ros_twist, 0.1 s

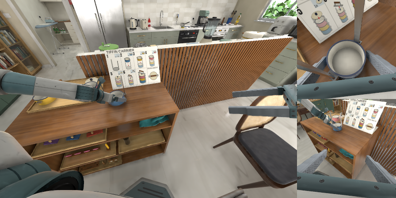R 465 -239 253, 31 78 -54, 88 -46 -16, 128. L 588 360 33, 69 -10 -72, -14 -99 0, 128. Base. Camera 134 19 517, 70 16 -69, 23 -97 0

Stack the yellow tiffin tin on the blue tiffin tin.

right_twist: {linear: {x: 0.000, y: 0.000, z: 0.000}, angular: {x: 0.00, y: 0.00, z: 0.00}}
right_gripper: {position: 0.128}
left_twist: {linear: {x: -0.051, y: 0.009, z: 0.131}, angular: {x: 0.00, y: 0.00, z: 0.00}}
left_gripper: {position: 0.128}
cmd_vel: {linear: {x: 0.000, y: 0.000}, angular: {z: 0.00}}
